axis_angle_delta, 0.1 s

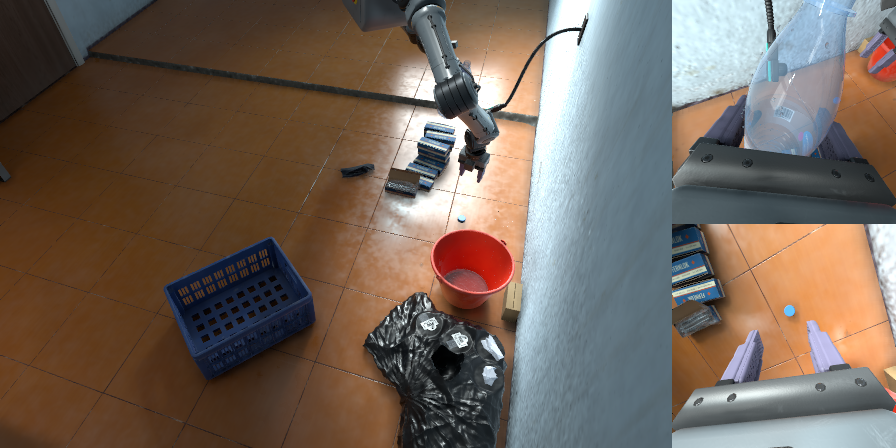R 243 -385 250, 15 17 -97, 65 -76 -3, 56. L 338 -40 399, 42 -69 -58, -89 -43 -13, 79. Base. Camera -508 -1488 1398, 14 66 -74, 96 -26 -5

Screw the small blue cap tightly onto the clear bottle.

right position: 0.3 0.3 -5.3; rotation: -0.63 0.46 0.63 7.1
left position: 0.0 0.1 0.0; gripper: 7.5
